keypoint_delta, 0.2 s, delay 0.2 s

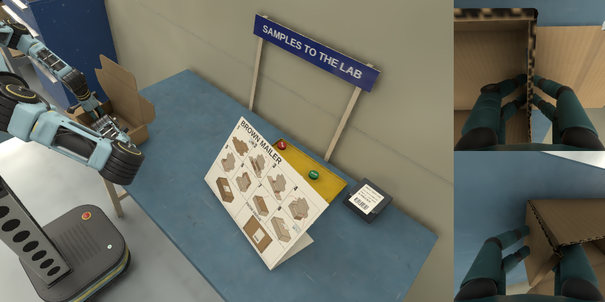R -356 916 848, 5 90 44, -80 -23 55, 3, tips 18 -5 129, 19 13 130, -19 13 130, -19 -5 126. L -526 935 1037, 14 98 15, -74 0 67, 0, tips 18 6 130, 19 -9 130, -19 -9 129, -19 8 129. Base. Camera 956, 4 73 68, 100 -6 0

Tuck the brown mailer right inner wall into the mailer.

R500500501496498504503500499t500520488i500467479m500466478r500523486 L498445501486499511510500489t501509501i500493502m500495502r500509502 B500500500
